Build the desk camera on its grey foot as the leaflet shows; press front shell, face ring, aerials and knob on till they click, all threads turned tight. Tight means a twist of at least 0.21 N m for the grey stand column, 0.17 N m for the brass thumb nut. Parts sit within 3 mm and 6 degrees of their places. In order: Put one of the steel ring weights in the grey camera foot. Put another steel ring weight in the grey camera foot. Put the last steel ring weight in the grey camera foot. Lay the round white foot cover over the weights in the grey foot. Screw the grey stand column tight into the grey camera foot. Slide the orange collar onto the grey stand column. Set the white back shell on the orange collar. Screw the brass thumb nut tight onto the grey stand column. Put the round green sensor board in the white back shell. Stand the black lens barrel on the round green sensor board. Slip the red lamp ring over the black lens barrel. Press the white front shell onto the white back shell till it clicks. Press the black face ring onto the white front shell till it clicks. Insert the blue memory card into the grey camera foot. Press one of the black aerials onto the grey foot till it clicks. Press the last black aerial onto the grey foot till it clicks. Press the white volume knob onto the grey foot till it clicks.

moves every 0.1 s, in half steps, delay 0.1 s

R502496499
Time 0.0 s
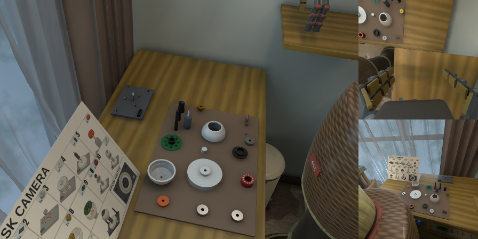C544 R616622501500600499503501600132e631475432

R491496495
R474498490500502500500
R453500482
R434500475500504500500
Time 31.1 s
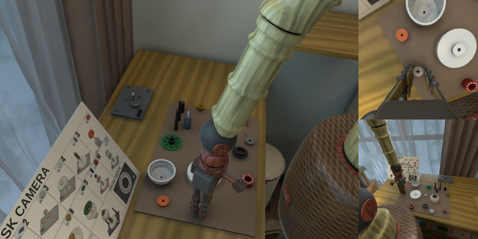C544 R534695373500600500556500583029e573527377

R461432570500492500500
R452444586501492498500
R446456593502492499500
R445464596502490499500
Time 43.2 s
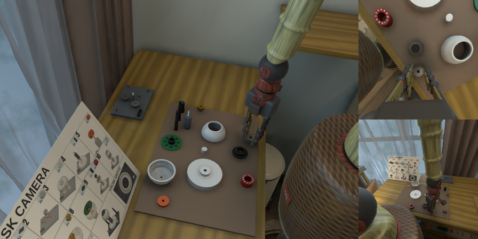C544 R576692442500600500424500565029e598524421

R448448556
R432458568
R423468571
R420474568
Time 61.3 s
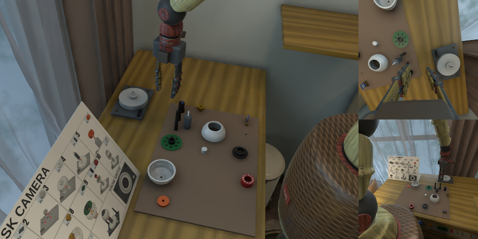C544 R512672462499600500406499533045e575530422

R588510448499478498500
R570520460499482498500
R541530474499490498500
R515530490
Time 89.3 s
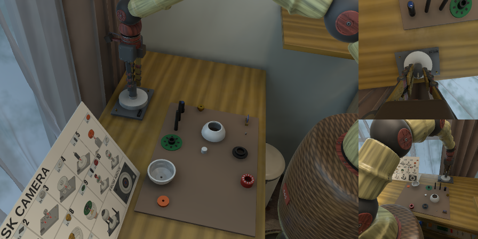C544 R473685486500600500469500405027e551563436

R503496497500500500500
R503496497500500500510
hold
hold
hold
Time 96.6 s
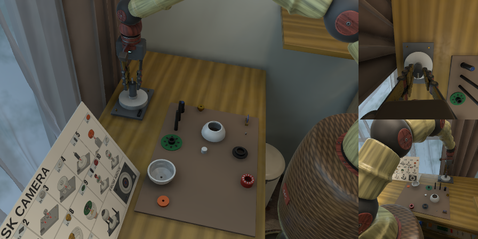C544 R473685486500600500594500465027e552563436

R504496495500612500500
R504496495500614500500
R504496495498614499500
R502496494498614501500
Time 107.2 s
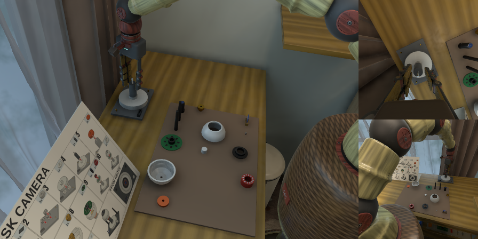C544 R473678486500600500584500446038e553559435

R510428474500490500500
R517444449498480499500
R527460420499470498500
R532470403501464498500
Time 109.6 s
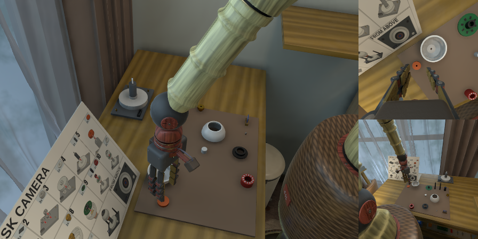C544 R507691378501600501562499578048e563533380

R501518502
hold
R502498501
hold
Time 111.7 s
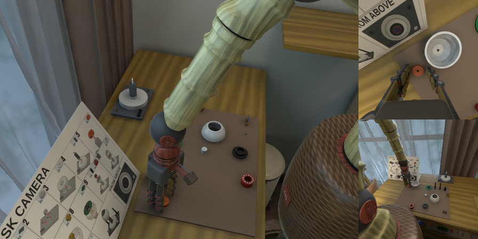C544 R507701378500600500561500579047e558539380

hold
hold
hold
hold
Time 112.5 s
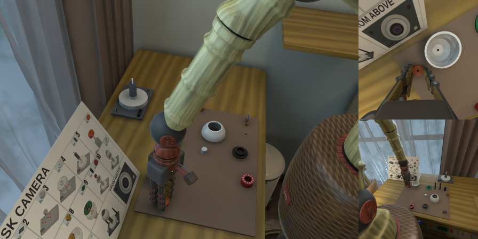C544 R507700378500600500561500579031e558539380

R501454502
R499426510500492500500
R496412522500480500500
R487408546501470498500
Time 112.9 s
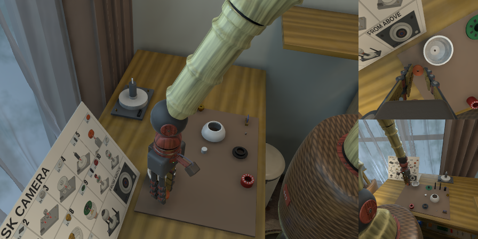C544 R506687380499600500556501583031e565530381

R480416569501462498500
R472428588501460498500
R470438597500460500500
R470450604502460501500
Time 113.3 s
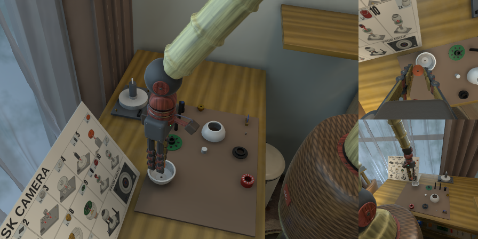C544 R500671399500600499527501596031e570524390

R469456606502458501500
R469462606502458499500
R467466607502460501500
R469474608502460501500
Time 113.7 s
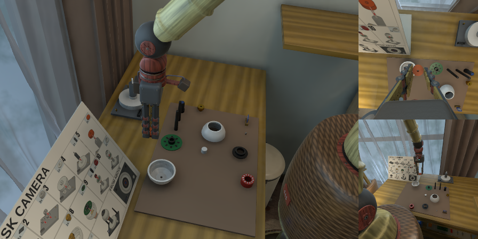C544 R493664422500600499498501600031e569524400

R468476609502460501500
R468480609502460501500
R466482609504460501500
R469488608504460501500
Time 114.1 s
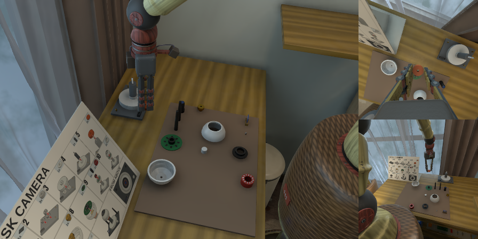C544 R487661442501600499472501596031e566529411

R469490608502460501500
R467494607501460502500
R466498609501460502500
R467506607502460501500
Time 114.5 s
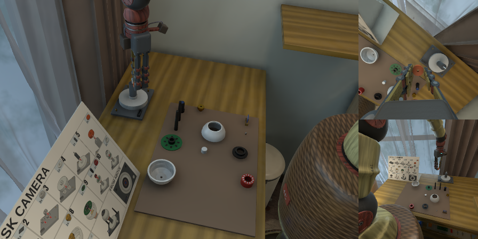C544 R480660465500600499445501584031e561538423

R468514603502460501500
R473526586503464503500
R481536565503470503500
R492536535503482503500
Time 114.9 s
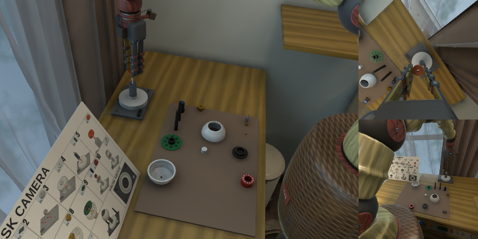C544 R474666484501600499425501567031e555552434

R497532510
R501516496
hold
R501496496500500500500
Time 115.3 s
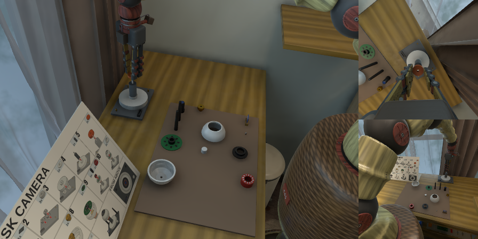C544 R473670486500600500424500565031e554555435

hold
hold
R502496499
hold
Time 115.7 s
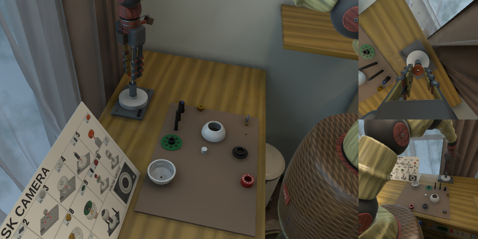C544 R473671486500600500424500564031e554556435

R504494495
R504494493
R504494495
hold
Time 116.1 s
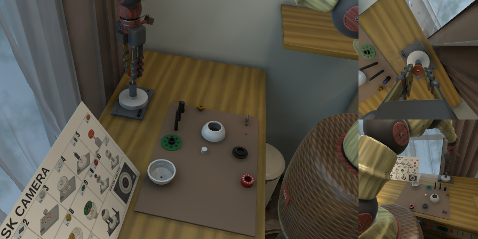C544 R473671486500600500424500564031e554555435

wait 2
R503498497
R503500497
R502504499
R502506499
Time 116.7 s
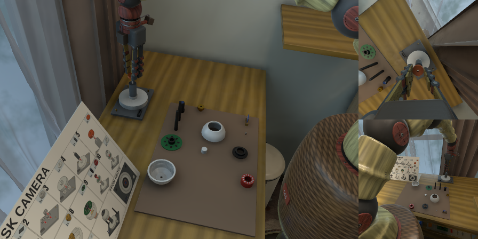C544 R473671486500600500424500564031e554556435

R502506499
R502506499
R503506497
R503510497
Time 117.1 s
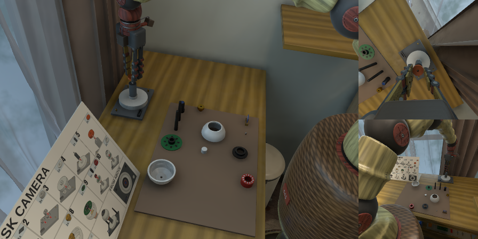C544 R473673486500600500424500564031e554557435

R503516497
R501498498500500500500
hold
hold
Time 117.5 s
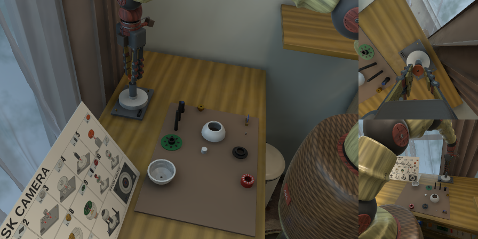C544 R473673486500600500424500565031e554557435

hold
R506490495
hold
hold
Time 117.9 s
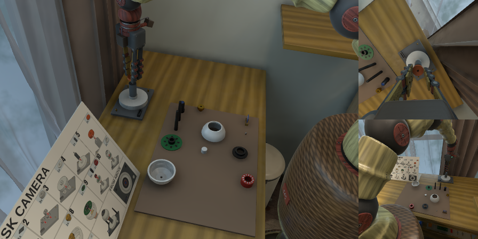C544 R473673486499600500424499565031e554556435

R505500497
R505506497
hold
R506506495
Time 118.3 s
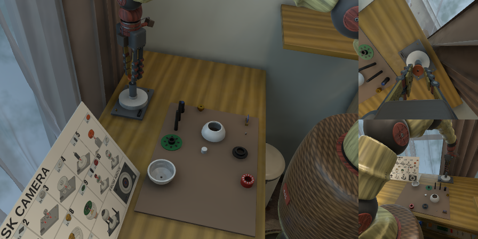C544 R473673486499600500424499564031e554556435

hold
R506502495
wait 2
R506500495
R506504495
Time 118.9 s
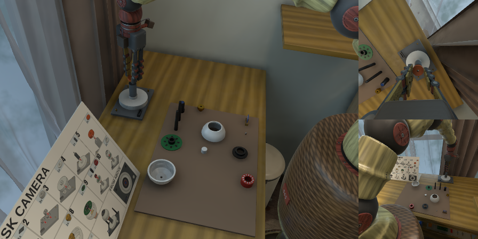C544 R473674486499600500424499565031e554556435

R506508495
R506512495
R506512495
R506512495
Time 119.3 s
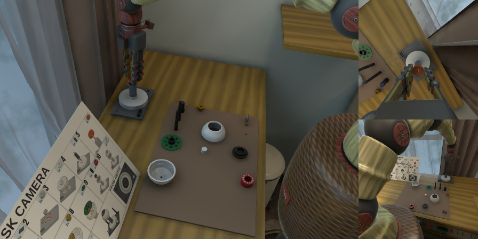C544 R473676486499600500424499565031e553558435

R506512495
R506512495
R506510495
R506504495499500498500
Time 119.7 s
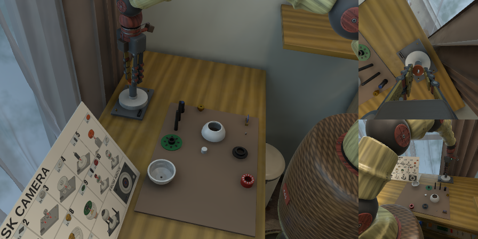C544 R473678486499600500424499564031e553559435

hold
hold
R506498495500500500513
R506496495
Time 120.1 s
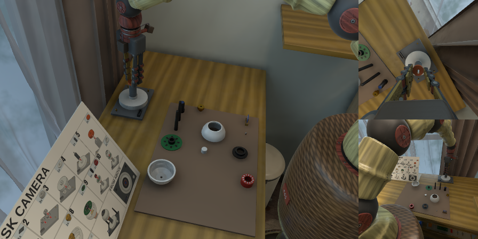C544 R473678486500600500424500565031e553559435

hold
hold
hold
hold
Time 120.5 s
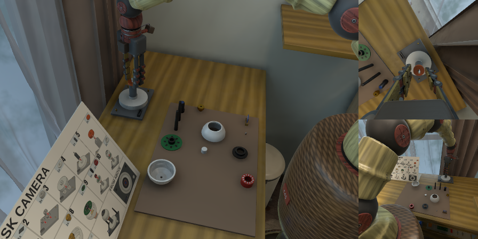C544 R474678485500600500424500565044e553559435

hold
hold
hold
R503476497
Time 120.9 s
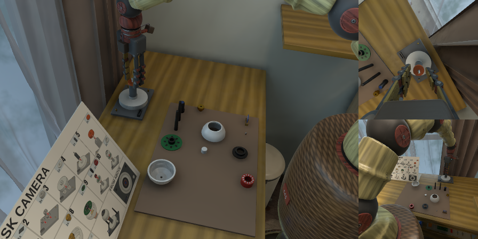C544 R473679486500600500424500565044e553559435

R505460491500500500540
R511452468500500500540
R524458440500500500540
R531466415500502500540
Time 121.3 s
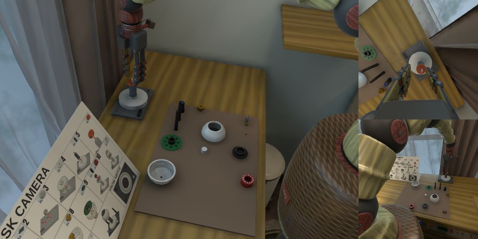C544 R476670477499600500424499565044e556550431

R537474402500502500540
R538484397499502498540
R538490397499500498540
R538496397498500499540
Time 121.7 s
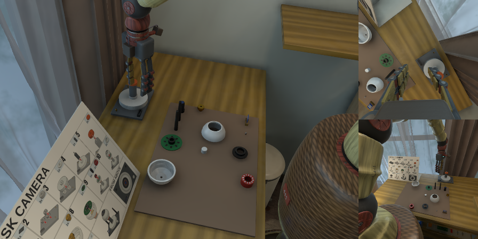C544 R484668456500600501424499565072e561538420

R539498395498502499500
R541500395
R538504397
R538510397
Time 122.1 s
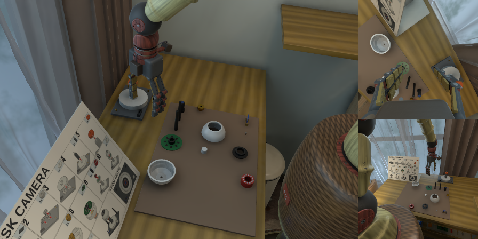C544 R491668437500600501425499566099e566530409

R538514397
R540518397498502499500
R537522400
R537530402
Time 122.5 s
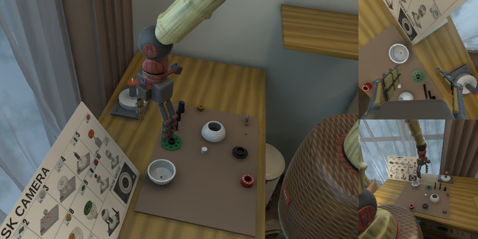C544 R498673416500600501426499567099e569526398

R535540408
R527550427
R521556450
R511548476498502499500
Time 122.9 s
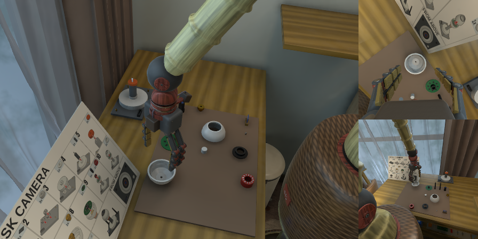C544 R504683400500600501426499567099e566529391

R504534495
R499516502
hold
R504496501
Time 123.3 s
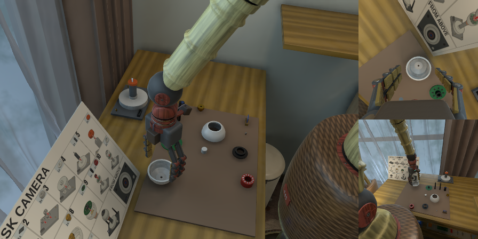C544 R504688399500600500426500568099e563532391

hold
hold
hold
R499498502
R499498504
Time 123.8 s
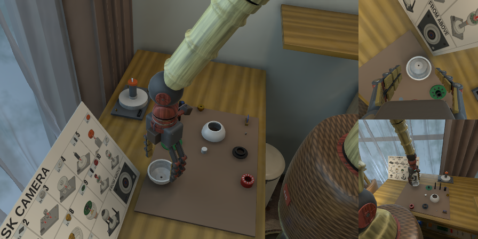C544 R504688399500600500426500568099e563532391

hold
hold
R502498501
hold
R502504501
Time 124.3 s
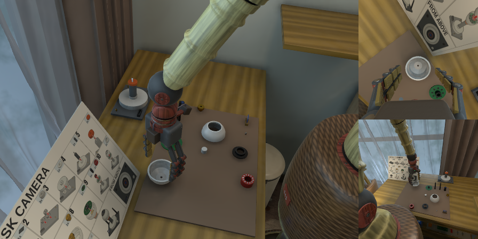C544 R504689399500600500426500568099e563533392

R502518501
R504528501
R502530501
R502520501
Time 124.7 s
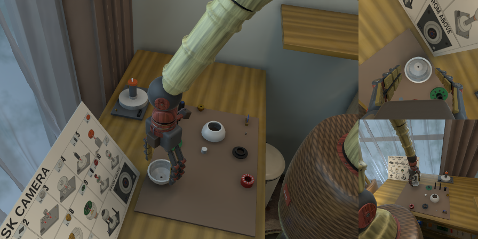C544 R504695399500600500426500568099e560536392

R502508501
hold
hold
R504498501500500500472
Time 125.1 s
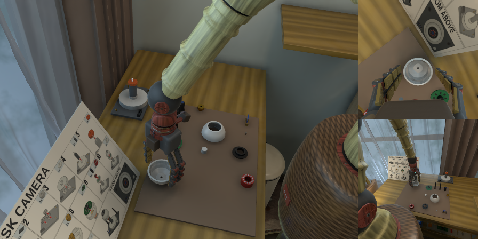C544 R504695399500600500426500568099e560537392

hold
R502498501
hold
hold
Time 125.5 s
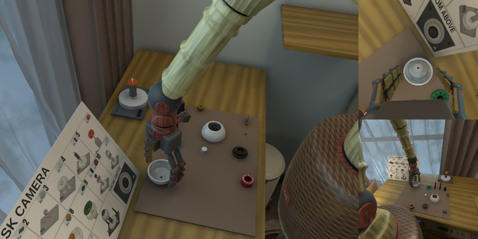C544 R504695399500600500426500568097e560537392

hold
hold
hold
hold
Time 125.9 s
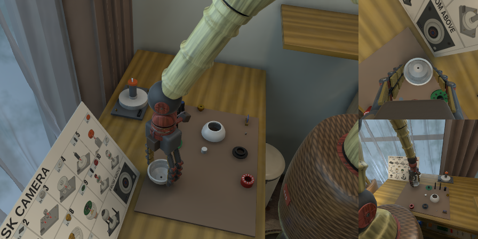C544 R504695399500600500426500568081e560537392

hold
hold
hold
R502480501
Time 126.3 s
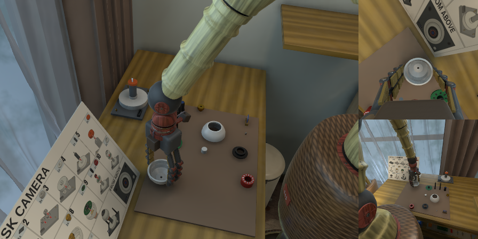C544 R504695399500600500426500568081e560537392

R501458502
R497434510
R494420521500498500500
R487416544
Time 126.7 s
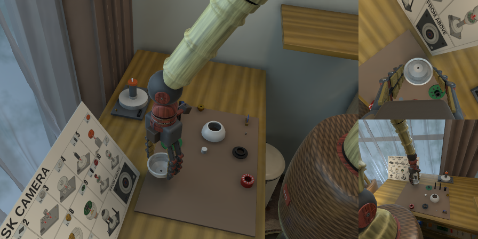C544 R503682402500600500426500567081e566530392

R480420563
R473430578
R471438585
R469448591500498500500
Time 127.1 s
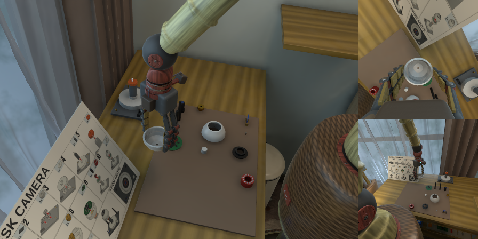C544 R498669416500600499426500567081e570525399

R469454593
R468462597
R466466596
R466472596502498501500
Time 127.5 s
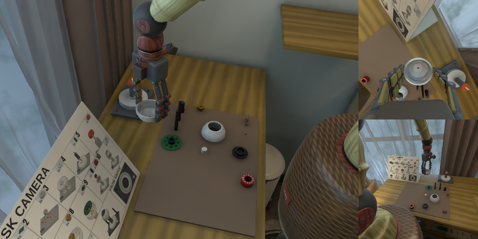C544 R491662436500600499425501566081e568527408

R465474598
R467480599
R467482599
R467488599
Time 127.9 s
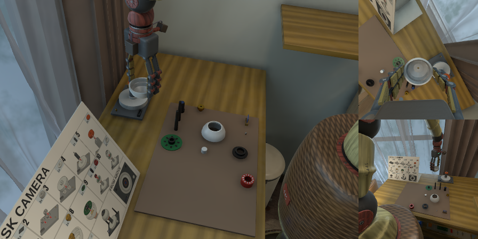C544 R483658457501600499424501565081e564533418

R466492596504498501500
R466500594
R467506592
R473518578
